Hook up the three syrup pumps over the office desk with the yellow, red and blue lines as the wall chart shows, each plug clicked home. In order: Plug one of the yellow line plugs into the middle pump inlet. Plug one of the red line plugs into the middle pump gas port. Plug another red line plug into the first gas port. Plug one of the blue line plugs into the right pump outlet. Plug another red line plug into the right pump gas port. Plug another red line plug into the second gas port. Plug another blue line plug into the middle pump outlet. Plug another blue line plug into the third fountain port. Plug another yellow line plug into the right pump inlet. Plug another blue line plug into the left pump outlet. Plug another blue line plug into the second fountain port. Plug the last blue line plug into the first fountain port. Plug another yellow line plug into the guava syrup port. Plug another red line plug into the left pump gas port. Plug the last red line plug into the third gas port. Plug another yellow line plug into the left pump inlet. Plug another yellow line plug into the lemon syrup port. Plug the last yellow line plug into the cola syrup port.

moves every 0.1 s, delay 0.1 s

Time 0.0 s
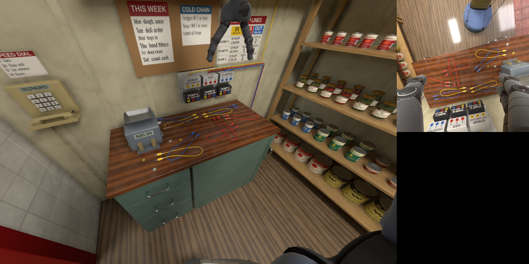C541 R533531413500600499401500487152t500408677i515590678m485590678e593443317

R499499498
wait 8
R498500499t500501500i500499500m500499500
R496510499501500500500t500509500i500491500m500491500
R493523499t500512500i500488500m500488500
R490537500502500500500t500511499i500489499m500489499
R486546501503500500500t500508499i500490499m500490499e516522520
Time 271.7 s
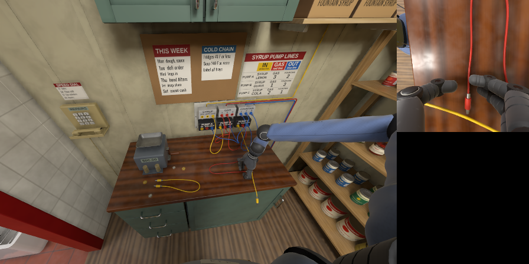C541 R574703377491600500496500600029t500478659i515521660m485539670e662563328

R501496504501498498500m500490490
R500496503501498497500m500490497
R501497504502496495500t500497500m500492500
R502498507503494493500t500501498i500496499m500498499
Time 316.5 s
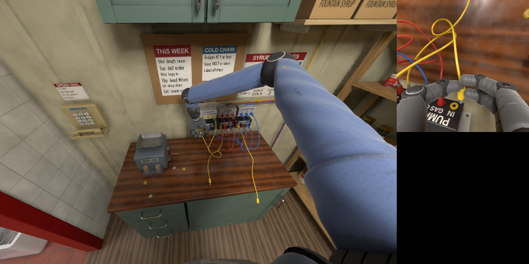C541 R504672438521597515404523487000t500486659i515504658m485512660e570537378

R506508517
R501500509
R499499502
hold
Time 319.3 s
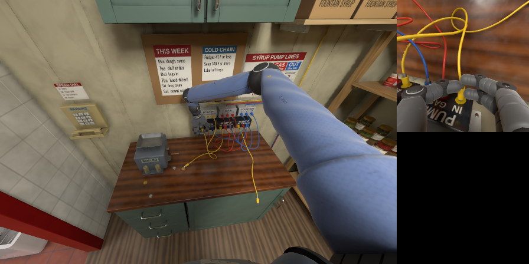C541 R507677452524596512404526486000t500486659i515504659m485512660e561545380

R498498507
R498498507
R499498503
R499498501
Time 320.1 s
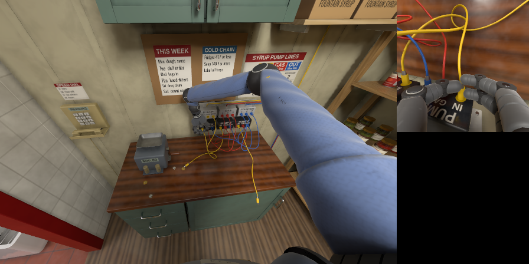C541 R507677453524596513404526486000t500486659i515504659m485512660e561545380

hold
hold
R499498498
hold
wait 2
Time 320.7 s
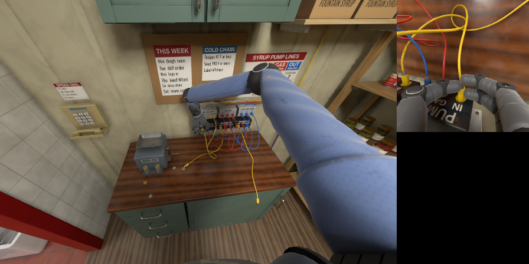C541 R507677453524596513404526486000t500486659i515504659m485512660e561545379

Rt500520487i500488492
Rt500514491i500494495m500488494
Rt500501496i500507499m500500497
Rt500493499i500516500m500508499
Rt500491500i500516501m500509500
Rt500492500i500513501m500509501
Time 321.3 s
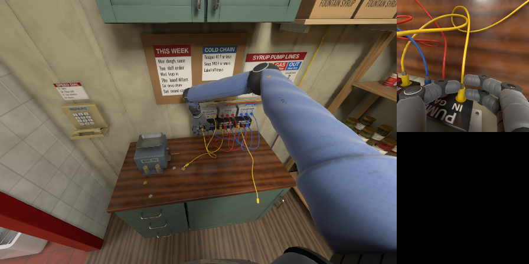C541 R507677453524596513404526487010t500482658i515514659m485516659e561545379

Rt500496500i500505501m500504501
Rt500499500i500501500m500501500
R499497498t500501500i500499500
R498487495
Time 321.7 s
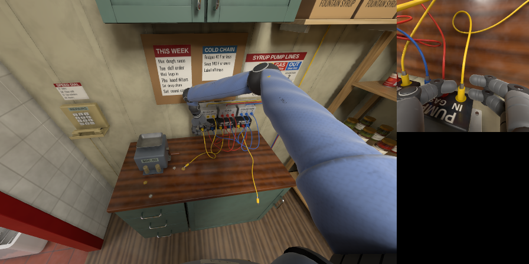C541 R507676452524596513404526486022t500477659i515522660m485522660e561544379

R496476491500499500500
R497468487500496501500
R498464483500492501500
R501460481500483502500e528470493
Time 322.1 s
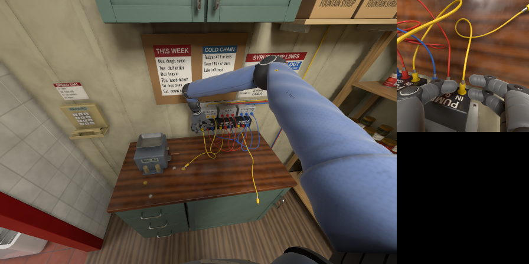C541 R506666449523596514405525482021t500478658i515521660m485522660e565539378

R501458479499474504500e539466489
R500456473497467505500e547466485
R497462465496462505500e547472484
R490489460496460505500e539489488
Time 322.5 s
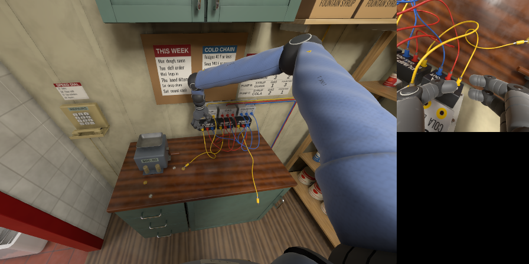C541 R505647437508598520423519439021t500478658i515521660m485521660e586520372

R482519459495460505500e526508495
R479539464494460504500
R479545470494460504500
R480549472493460503500
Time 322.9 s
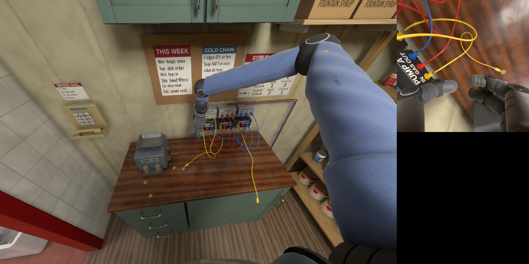C541 R497660422492599512471509405021t500478658i515521660m485521660e593526372

R481549473493460502500e485525509
R481549473494460501500e477523510
R481548474494461501500
R482546477494463500500e469537511
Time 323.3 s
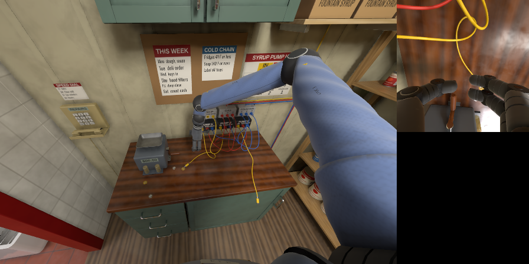C541 R490679411488599498522500403021t500478658i515521660m485521660e586532375

R484542480495467499500e468534510
R488535484497476499500e472525507
R490526487498485499500e481526504
R492522490e493533502
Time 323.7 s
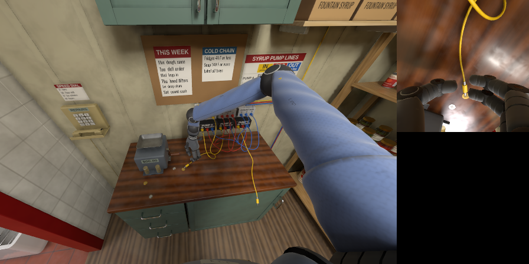C541 R485698403493599486563493422021t500478658i515521660m485521660e572548379

R493519492500498500500
R496511495
hold
hold
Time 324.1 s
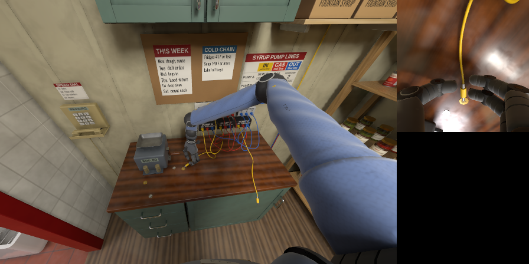C541 R482703401493599485564493424021t500478658i515521660m485521660e571554379

hold
hold
R499500498501498500500
R498502496501497500500
R497502495500496499500
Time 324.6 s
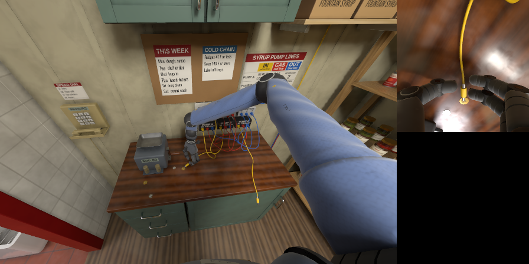C541 R482703401494599486566494425021t500478658i515521660m485521660e570554379

R497501494500496499500
R496501495500496500500
R497502495500496500500
R497503496
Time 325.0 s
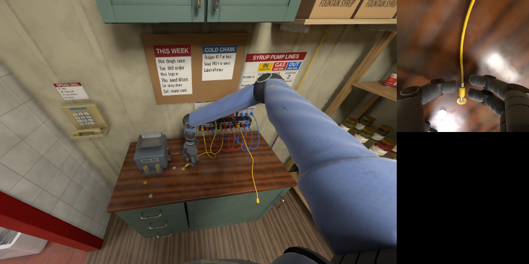C541 R482705399495599486569493428021t500478658i515521660m485521660e569554379

R497503496
R496503496
R496502496
R497502496
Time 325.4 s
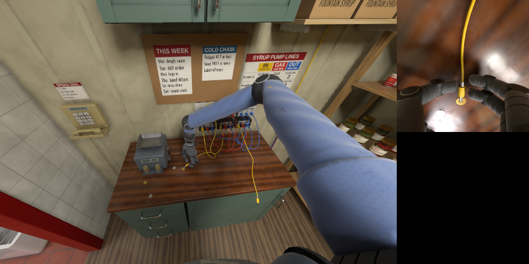C541 R480706398495599485571493430021t500478658i515521660m485521660e567555380

R498503496
R498503497
R499502499
R500502499
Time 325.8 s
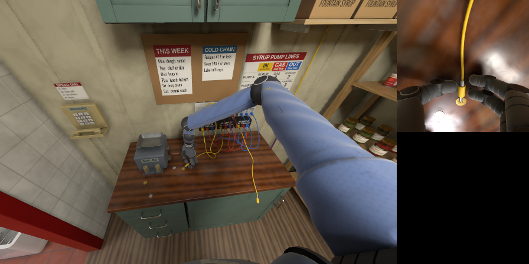C541 R480708397495599485571493430021t500478658i515521660m485521660e566556380

R500502499
R499499499
hold
Ri500500501
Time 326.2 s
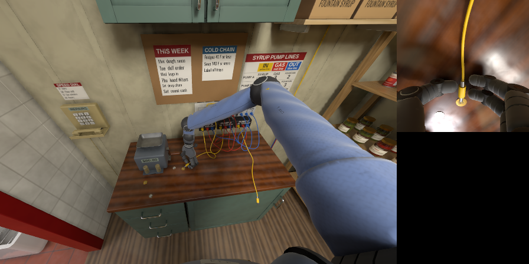C541 R479708397495599485571493430021t500478658i515521659m485521660e566557380

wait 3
R500499499t500503501i500496501m500496500
Rt500504500i500495500m500495500
Rt500504500m500495500
Rt500504500i500495500m500495500
R499499499i500495500m500495500
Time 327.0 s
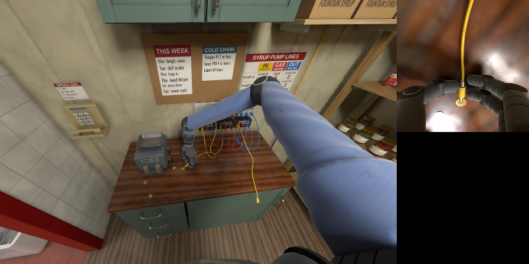C541 R480708397495599485571493430013t500481659i515517660m485517660e566556380

Rt500503500m500495500
Rt500498500i500496501m500501500
Ri500495500
hold
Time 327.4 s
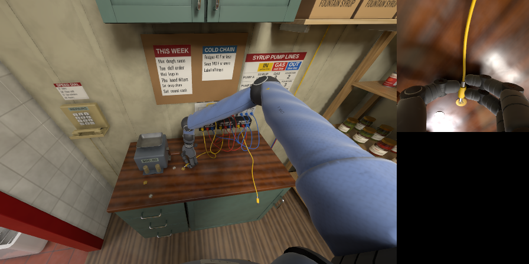C541 R480708397495599485571493430008t500483659i515513660m485514661e566556380

Ri500495500
Ri500495501
Rt500501500i500500501m500499500
Rt500509496i500496497m500494497
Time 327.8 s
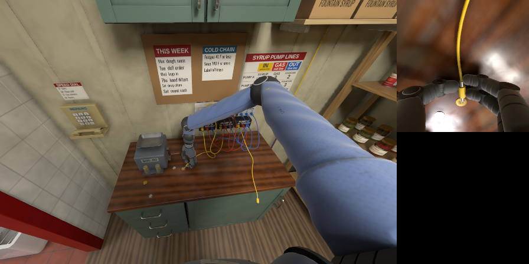C541 R480708397495599485571493430008t500481659i515507660m485516660e566556380

Rt500516492i500491494m500488494
R499497499t500517491i500489493m500486493
R500486500t500513493i500491495m500488494
R501475501501501500500i500491495
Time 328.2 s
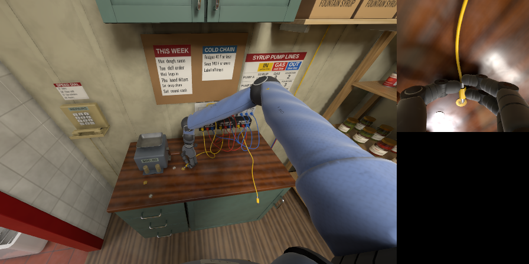C541 R480707397495599485571493430003t500485658i515506659m485515660e567555379

R502469501501506501500m500487494
R503466501501513501500
R508460503502522502500t500514491i500490494m500486493
R510453503504530503500e544483491
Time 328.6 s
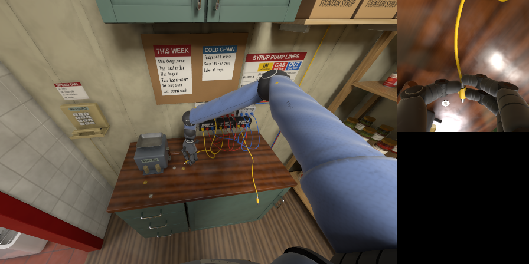C541 R481694398492599488560496420003t500485658i515506659m485515661e578548378

R515448504505536503500t500516490i500488493m500485492e545480489
R517446504505538502500t500517489i500487492m500483491e542480488
R519445506505539501500t500518488i500486492e535480488
R521450507505539500500m500482490e530480488
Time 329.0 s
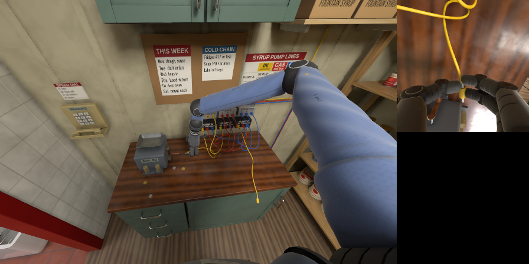C541 R488672401486599503510504401002t500485658i515505659m485515661e596539373

R523450514505539499500t500519488e519477490
R524455520504539498500e509478493
R523463529504539497500e499481497
R523470538505539496500e489485501
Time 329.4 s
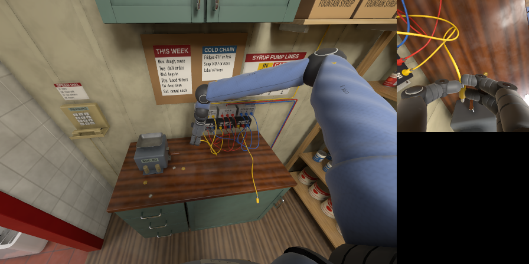C541 R498651409492598517453512412001t500486659i515505659m485515661e602528369

R522479544504540495500e478482504
R522486548503540495500e466478506
R522493547503537494500e459478507
R521498543503534494500e457486508
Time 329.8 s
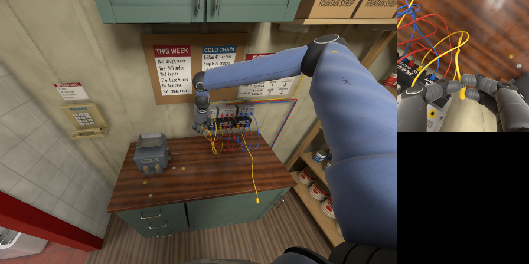C541 R508644426508597522417518448001t500486659i515505659m485514661e595522370

R518502534502526495500e465498508
R514506525501518496500e472501506
R510506521501509498500e476497504
R505503519e481500504
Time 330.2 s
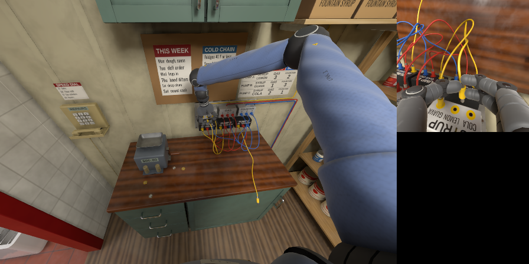C541 R517645442522596517404524485001t500486659i515504659m485514661e581518372

R501500511501500499500
Rt500518488m500483490
Rt500516490i500489494m500484492
Rt500514491i500490495m500486493
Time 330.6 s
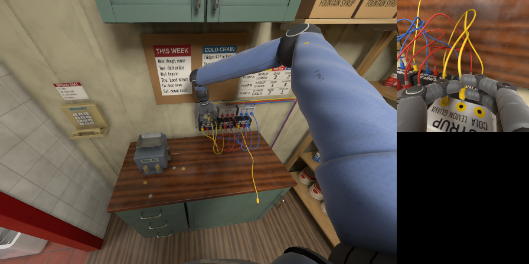C541 R518646447523596518404526487001t500486659i515504659m485514661e577517373

hold
hold
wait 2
R498498498
hold
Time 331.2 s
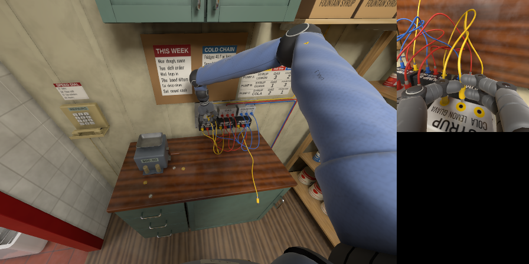C541 R518646447523596518404526487001t500486659i515504660m485514661e577517373

hold
hold
R499499500500501500500
R498498502499502500500
R498498503499503500500
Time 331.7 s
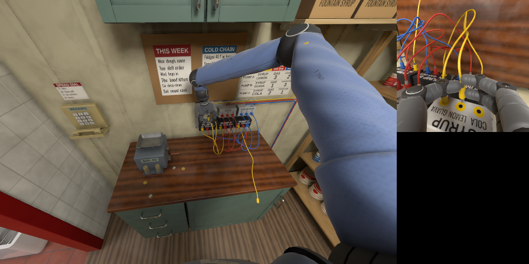C541 R518646448523596517404526488001t500486659i515504660m485514661e576517373

R498498503499504500500
R498498502499504499500
R498498502499503499500
R498498503500503500500
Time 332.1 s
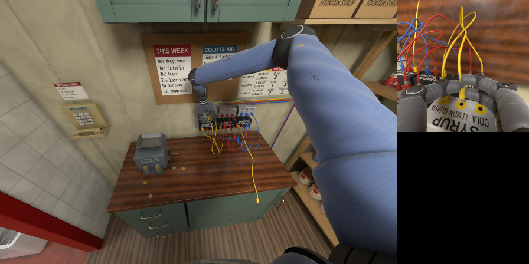C541 R517646449525596514404526493001t500486659i515504660m485514661e573518374

R499498504
R499498503
R498498503
R498498503
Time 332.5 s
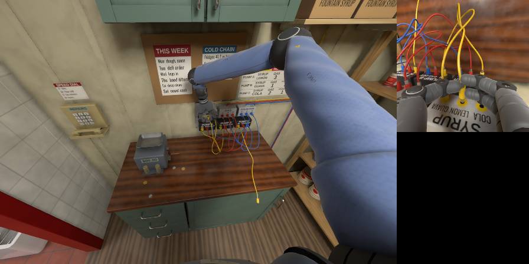C541 R517646451525596514403525495001t500486659i515504660m485514661e572519374

R498498504
R498498504t500516490i500488493m500484492
R498498505t500518488i500487492m500483491
R498499505t500520487i500486491m500482490
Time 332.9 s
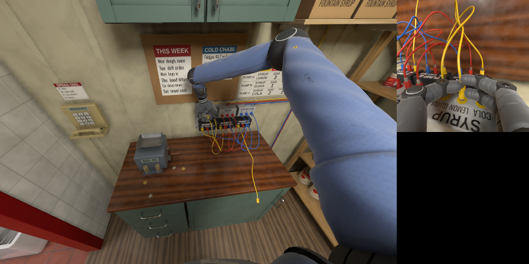C541 R517646453525596514403526495001t500486659i515504660m485514661e570520375

R498498505t500520486
R498498506
R498498508m500481489
hold
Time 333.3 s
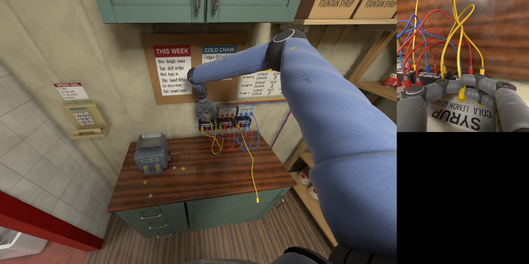C541 R517646455525596514403526495001t500486660i515504660m485514661e569521376

R498498502
hold
hold
R499498499
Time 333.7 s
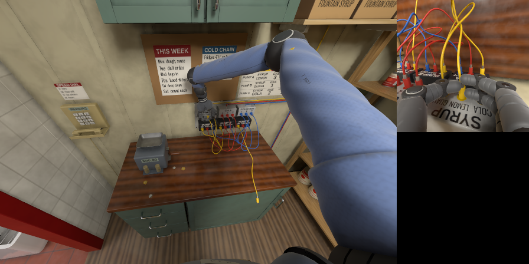C541 R517646456525596514403526495001t500486660i515504660m485514661e569521376

hold
hold
hold
R499498498
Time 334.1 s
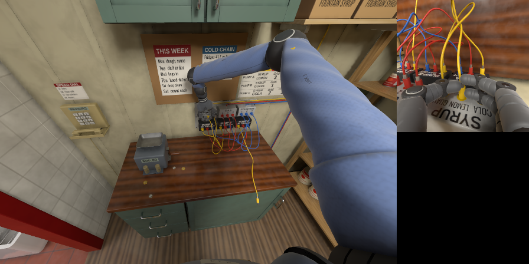C541 R517646455525596514403526495001t500486660i515504660m485514661e570520375

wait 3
Rm500482490
Rt500513491i500495495m500488493
Rt500501497i500508499m500500497
Rt500493499i500516500m500507498
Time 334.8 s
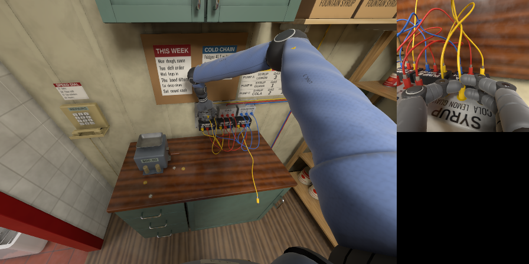C541 R517646455525596514403525495001t500486659i515505660m485514661e570520375

Rt500491500i500516501m500508499
Rt500491500i500512501m500507500
Rt500496500i500505500m500503500
Rt500499500i500501500
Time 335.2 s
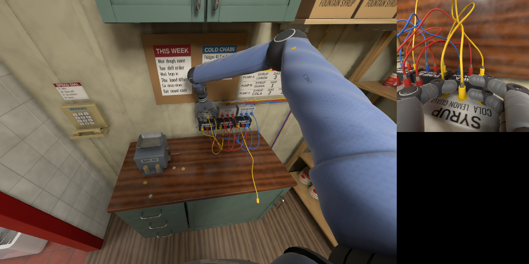C541 R517646455525596514403525495022t500477659i515521660m485521660e570520375

R499496498t500501500i500499500m500499500
R497486494
R495475488500499500500t500501500
R496468481499496500500
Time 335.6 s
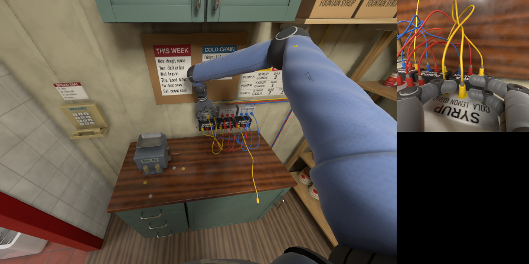C541 R516641452524596514403525494021t500477658i515521660m485521660e571517373

R501467474498491500500e513473490
R508471465495482502500e527469485
R516479457493474502500e542474482
R526497451491469502500e551488483
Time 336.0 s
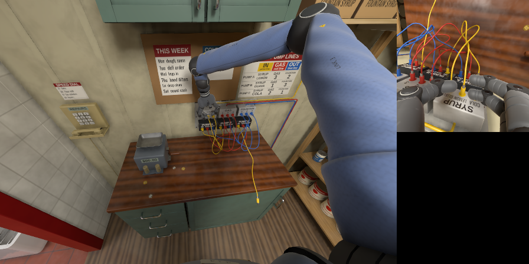C541 R518630441520597514406523474021t500477658i515521660m485521660e580506369

R532512448490466501500e552497484
R534522449489465500500e546504486
R533525451489464498500e540506487
R532527451490464497500
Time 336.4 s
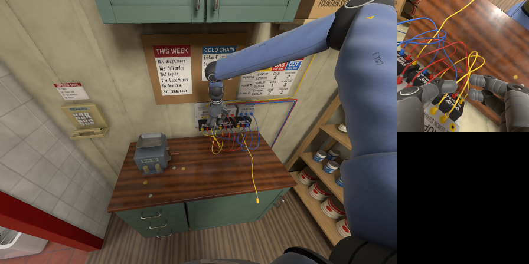C541 R533638417513599509437515424021t500477658i515521660m485521660e604502360

R533528451491465496500e532514491
R534528451491465494500e529514492
R533527451492466494500e528522494
R533528450493465493500e528526494
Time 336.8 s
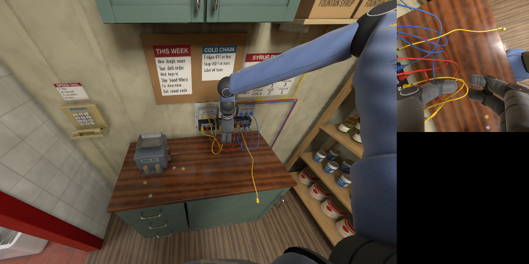C541 R546648399516599505479508403021t500477658i515521660m485521660e615505357

R534528451494465492500
R533528451496465490500
R532527450497465490500
R532528450498465490500e511514498
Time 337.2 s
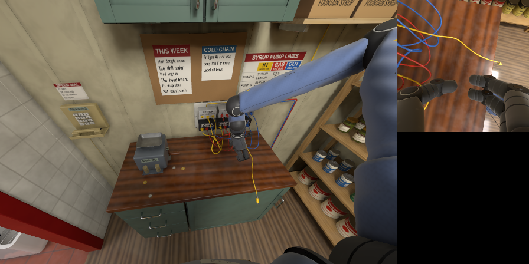C541 R563662375526596510538499408021t500477658i515521660m485521660e625515354

R532527451500466490500e511517499
R532529450501466490500e512525500
R532531451502466491500
R529533458503468492500e527548492
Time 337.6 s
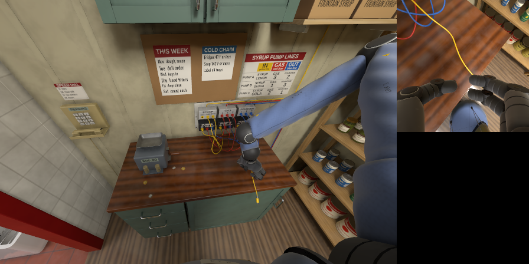C541 R576674358530592524575493434021t500477658i515521660m485521660e629521354

R525534463504471492500e540562483
R518531472504476494500e541556477
R511524482503483496500e537541474
R506519489503487497500
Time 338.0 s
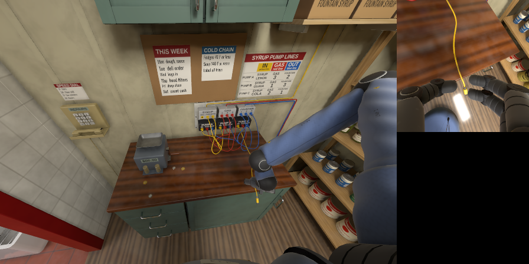C541 R586689344525588540595486471021t500477658i515521660m485521660e643546348

R504518490503488498500
R504518490503489498500
R503518493503491499500
R501518496502493500500
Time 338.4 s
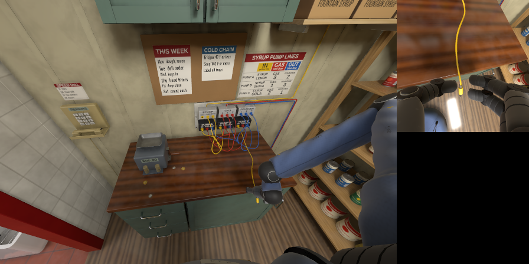C541 R588697341522586546597484485021t500477658i515521660m485521660e654555339

R499517497501495500500
R497517499e532519455
R496515501e526518460
R496507501
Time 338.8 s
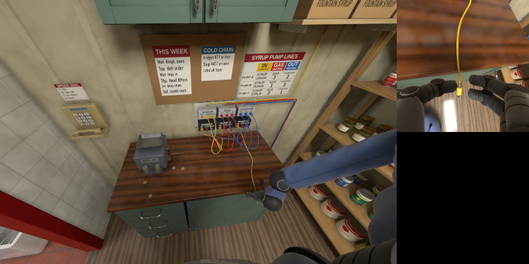C541 R590707340520585548598482491021t500477658i515521660m485521660e668567319

hold
hold
hold
hold
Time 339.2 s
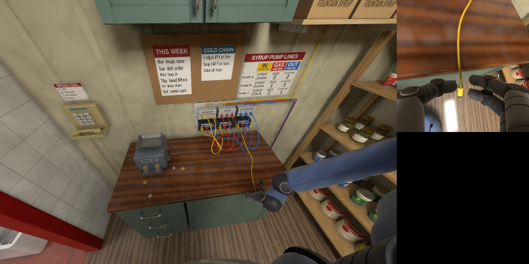C541 R589707341519585549598483490021t500477658i515521660m485521660e670567317

hold
R496497500
R495497501
hold
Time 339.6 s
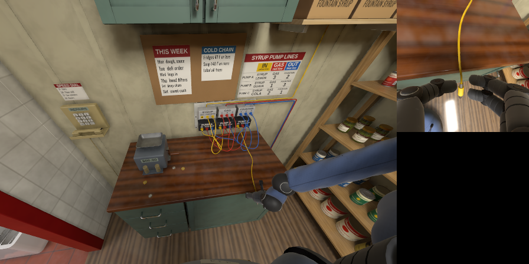C541 R589707341519585549598484491021t500477658i515521660m485521660e670567317

hold
hold
R499502497502502500500
R499506496504504499500
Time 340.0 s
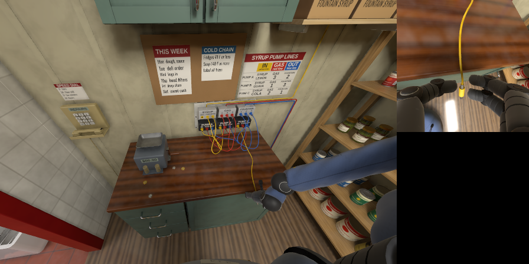C541 R589707341519585549598484489021t500477658i515521660m485521660e670568317

R499507495504505499500e493509508
R497507496504506500500e491509511
R497507496504506500500e492511509
R498507496504506500500e492512507
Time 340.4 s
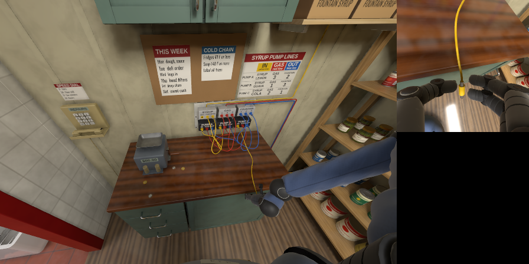C541 R589711339524582552597484480021t500477658i515521660m485521660e667573321

R498507496504506500500e494513504
R497506496504505500500e495514501
R497503496e495507503
Re494498507
